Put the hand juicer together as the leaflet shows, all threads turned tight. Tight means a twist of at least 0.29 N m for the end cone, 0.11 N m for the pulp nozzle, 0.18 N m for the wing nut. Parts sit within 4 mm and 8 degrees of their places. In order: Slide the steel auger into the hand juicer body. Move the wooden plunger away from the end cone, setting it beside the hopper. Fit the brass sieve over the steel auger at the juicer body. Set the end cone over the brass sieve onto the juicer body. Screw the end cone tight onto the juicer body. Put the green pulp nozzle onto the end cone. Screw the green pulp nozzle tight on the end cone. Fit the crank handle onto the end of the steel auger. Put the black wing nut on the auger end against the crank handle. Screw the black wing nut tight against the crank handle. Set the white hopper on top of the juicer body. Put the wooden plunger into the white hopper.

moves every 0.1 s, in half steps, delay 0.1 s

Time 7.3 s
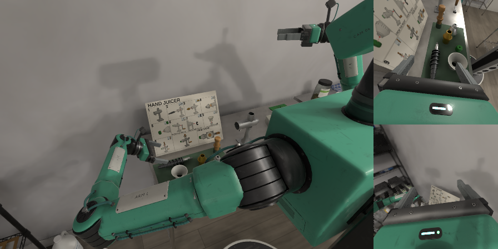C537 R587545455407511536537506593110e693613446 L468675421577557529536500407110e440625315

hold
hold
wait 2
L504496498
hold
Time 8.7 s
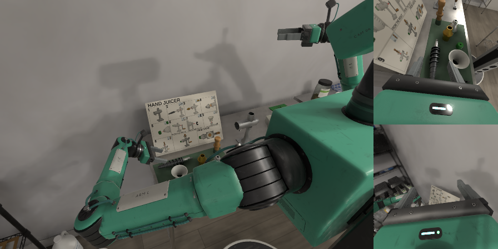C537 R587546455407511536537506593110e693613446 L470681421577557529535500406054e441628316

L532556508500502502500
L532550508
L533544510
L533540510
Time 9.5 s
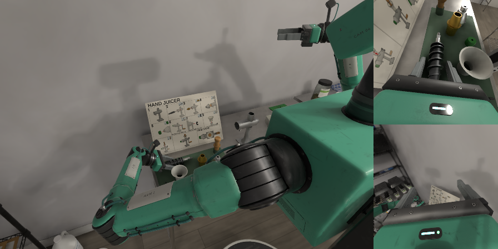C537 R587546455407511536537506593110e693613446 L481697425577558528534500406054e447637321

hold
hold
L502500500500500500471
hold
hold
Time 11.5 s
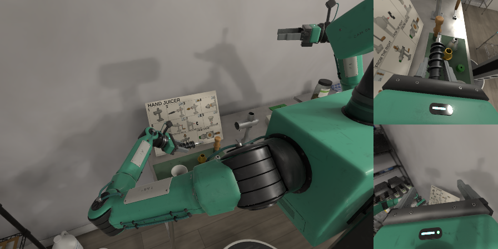C537 R587546455407511536537506593110e693613446 L499673433576558528534500406038e444632326

L606462543
L610470545502498498500
L610484547
L606494545e540520578
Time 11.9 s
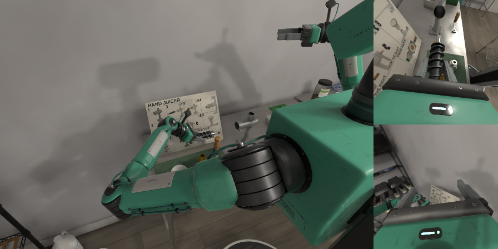C537 R587546455407511536537506593110e693612446 L521666443576558528535500406038e449636339

L590498540e537514568
L567500527
L537500512
hold
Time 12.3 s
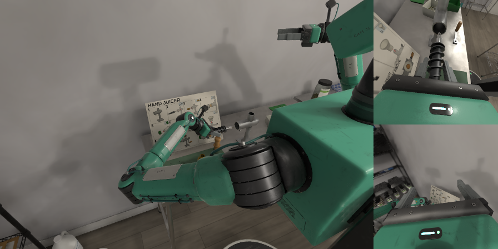C537 R587546456407511536537506593110e693612446 L540666451576558528535500406038e456639352

hold
hold
hold
L500496498
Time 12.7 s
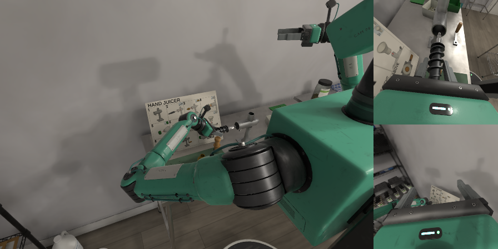C537 R587546455407511536537506593110e693612446 L541666452576558529535500406038e457639353

hold
L498496498
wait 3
L516496503500500500500
L533496510500500502500
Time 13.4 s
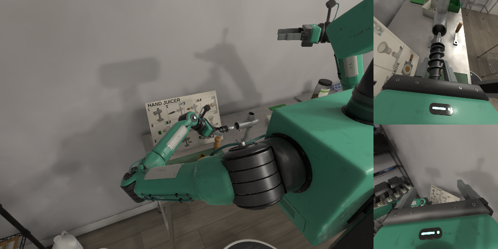C537 R587546455407511536537506593110e693612446 L541666452576558529535500406038e457639354

L545496516
L543496516
L541496514
L537496510
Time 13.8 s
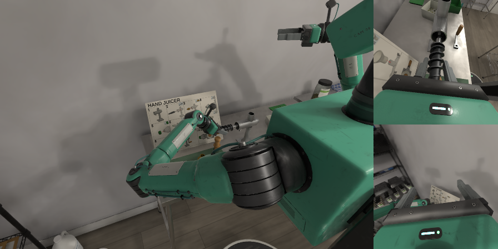C537 R587546455407511536537506593110e693612446 L549666455576559528535500406038e461640359

L524496505
hold
hold
hold
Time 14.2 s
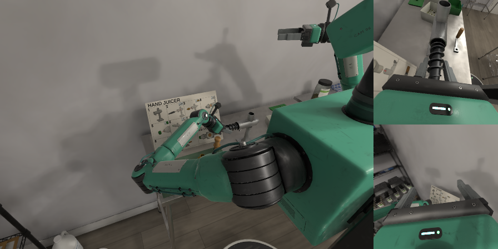C537 R587546455407511536537506593110e693612446 L554666457576559528535500406038e463641363

hold
hold
L504496500
L508496500
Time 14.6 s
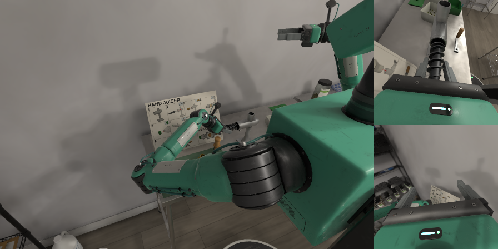C537 R587546455407511536537506593110e693612446 L554666457576559528535500406038e463641362

L510494502
L508496502
L510496502
L510496500
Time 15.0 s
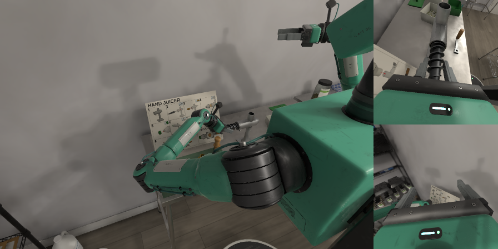C537 R587546455407511536537506593110e693612446 L556666458576559528535500406038e464641364

L510496502
L510496502
L510496502
L510496500
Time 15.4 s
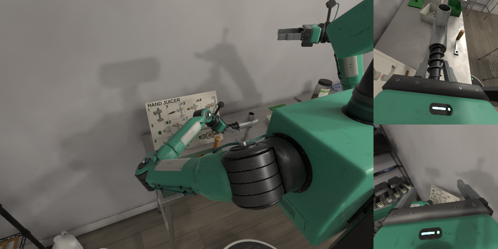C537 R587546455407511536537506593110e693612446 L558666459576559528535500406038e466641365

L508496500
L508496500
L510496502
L510496502
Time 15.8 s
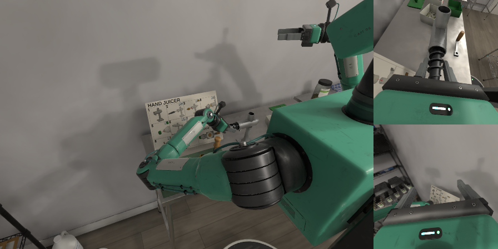C537 R587546455407511536537506593110e693612446 L561666460576559528535500406038e467642367

L510496502
L510496502
L510496500
L508496500
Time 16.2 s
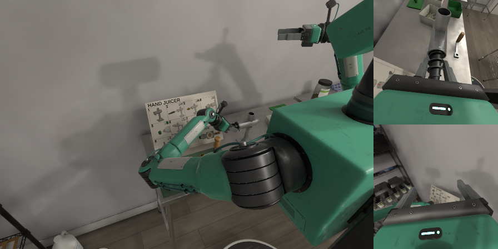C537 R587546455407511536537506593110e693612446 L563666460576559528535500406038e468642368

L508496502
L510494502
hold
hold
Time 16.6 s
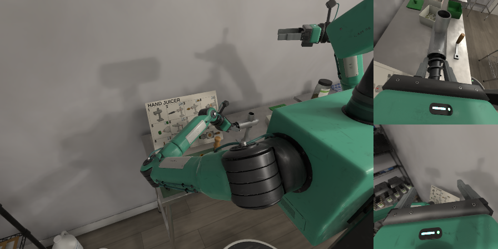C537 R587546455407511536537506593110e693612446 L565666461576559528535500406038e470642369

hold
L500498498500500500520
hold
hold
hold
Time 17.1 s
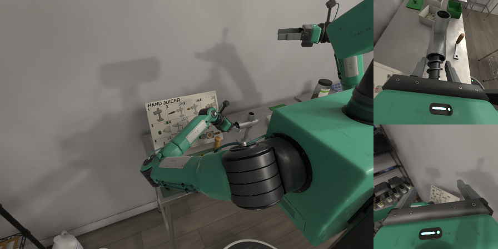C537 R587545455407511536537506593110e693612446 L565665461576559528535500406058e470642370

L486502493500500498500
L463502482502500496500
L445502475504500494486
L441502473504500494500
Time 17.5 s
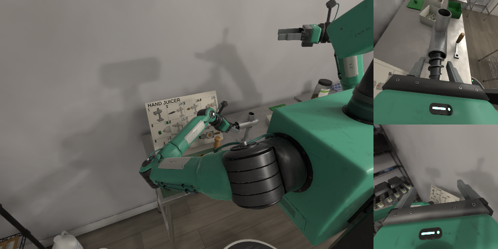C537 R587546456407511536537506593110e693613446 L562666460576558529535500406058e468642367

L443502475502500494500
L445502477502500494500
L459500482
L479500489
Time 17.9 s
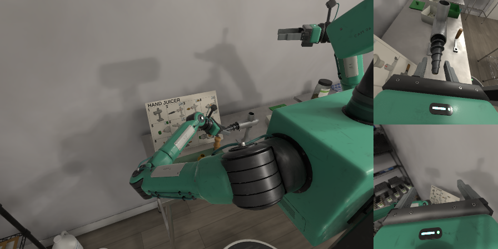C537 R587546455407511536537506593110e693613446 L550667455579554530535500406044e462643357

L496498496
hold
hold
L500496496
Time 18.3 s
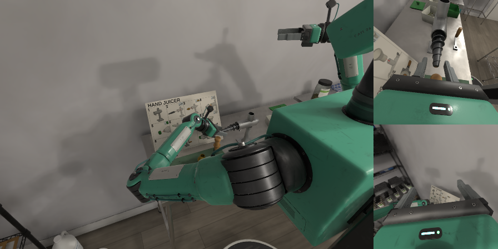C537 R587546455407511536537506593110e693613446 L547667454579553530535500406044e461643355

L500496494502498498460
L498496496502498498460
L500498496500500500465
L500498498
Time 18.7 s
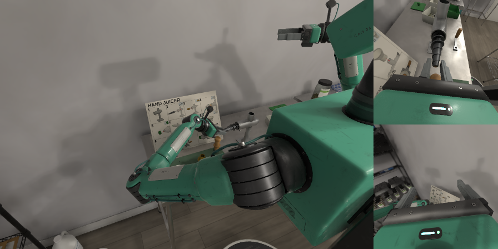C537 R587546455407511536537506593110e693612446 L547667454579552531536500407020e460643355

hold
hold
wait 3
L508494502
L514492505
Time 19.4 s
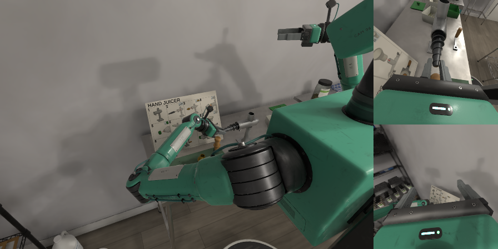C537 R587546455407511536537506593110e693612446 L547666454579553530536500407020e460643355

L522490509
L527492511
L531494513
L531496511
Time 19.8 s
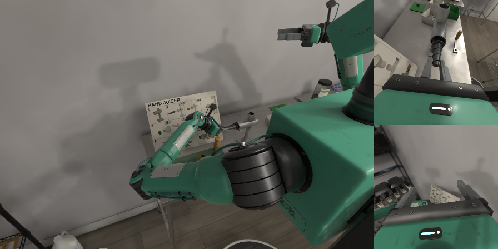C537 R587546455407511536537506593110e693612446 L552665457579553530536500407020e463643359

L526496509
L520496505
L510496502
hold
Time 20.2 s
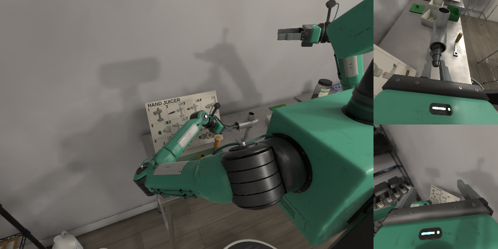C537 R587546455407511536537506593110e693612446 L556665458579553530536500407020e465643362

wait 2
L502498498
L506498500
L510498502
L512498501
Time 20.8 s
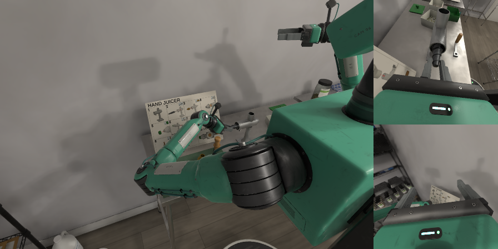C537 R587546455407511536537506593110e693612446 L557665458579553530536500407020e465643362

L512498503
L510498504
L510498502
L510498502
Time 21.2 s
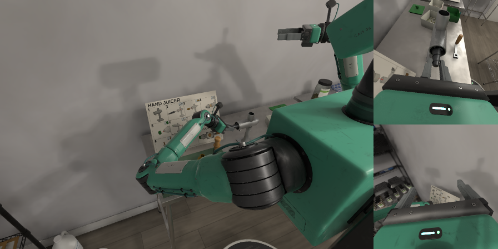C537 R587546455407511536537506593110e693612446 L559665459579553530536500407020e467644364

L510498502
L510498502
L512498501
L512498501
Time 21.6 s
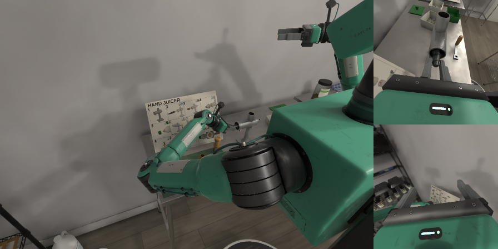C537 R587546455407511536537506593110e693612446 L561665460579553530536500407020e468644365

L510498502
L510498502
L510498502
L510498502
